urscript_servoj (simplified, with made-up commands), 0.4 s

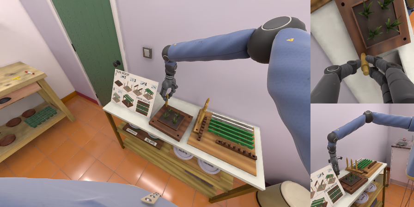R joints 103 -10 -117 72 -66 22 25, 784 265 134, -2 0 -100, -85 53 2, 3, tips 0 -12 176, 15 17 178, -15 10 176. Torso joints 748. Base. Camera 130 37 746, 63 33 -71, 46 -89 0
servoj([1.7958, -0.1759, -2.0442, 1.2485, -1.1477, 0.3870, 0.4398])
rq_move(250)
set_thumb([0.000, -0.012, 0.176])
set_index([0.015, 0.017, 0.178])
set_middle([-0.015, 0.010, 0.176])
set_torso([0.748])
set_base([0.000, 0.000, 0.0000])

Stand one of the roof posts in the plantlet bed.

servoj([1.7962, -0.1765, -2.0440, 1.2485, -1.1483, 0.3850, 0.4409])
rq_move(241)
set_thumb([0.000, -0.015, 0.176])
set_index([0.015, 0.020, 0.178])
set_middle([-0.015, 0.014, 0.176])
set_base([0.000, 0.000, -0.0003])
